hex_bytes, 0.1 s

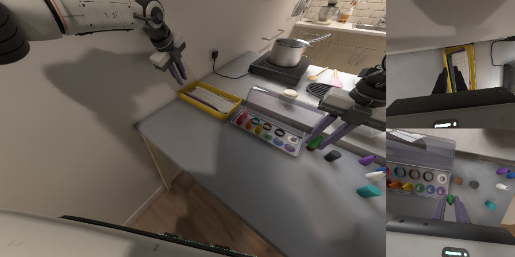R 397 340 246, 0 100 -1, 76 -1 -65, 25. L -50 282 548, 26 90 35, 59 -43 68, 20. Base. Head 10 48. Camera 423, 0 74 67, 100 0 0

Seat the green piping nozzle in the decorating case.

80770D7FF800800800D4B800800800800800800D78800800800800800
